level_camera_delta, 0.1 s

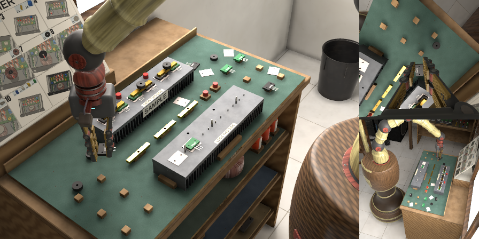R -197 787 777, -1 100 1, -100 -1 -1, 21. Base. Camera 890, -1 67 74, 100 2 0

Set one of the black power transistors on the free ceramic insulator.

R556496497500526499479
